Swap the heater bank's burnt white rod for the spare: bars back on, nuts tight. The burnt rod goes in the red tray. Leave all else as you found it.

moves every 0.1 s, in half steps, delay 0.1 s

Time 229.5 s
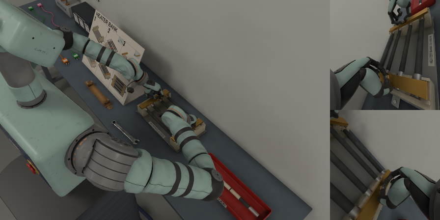C550 R524738420500600500576500566002t515528590i517548592m505538553e529685333 L487738465500600500400500498002t514471590i517451591m505463553e398662476

hold
R497498497t502508497 L497494497t502494497i500508496
R497500497500498500500t501504499i500496498 L497494497500496500500t501497499i500504499
R497498497500492500500t500499500i500500501 L497494497500492500500t500501500i501500500
R497498497500484500500t500499500i500501500 L497492500500486500500i501499500
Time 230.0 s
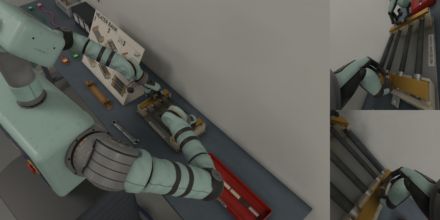C550 R524738420500600500574500568003t515527591i517549592m505538553e529684333 L487738465500600500400500496003t514472590i516450592m505463553e398662476

R499498499500468500500t500498500i500502500 L497494500499470501500t500502500i501499499
R500496500500446500500t500498500i500502500 L499496499500450500500t500503500i500498499
R504494502500424500500t499496500i500504500e540436485 L499496499501430499500t500504500i500497499
R506494503499408501500i499507500m500499504 L497496500501416499500t500503500
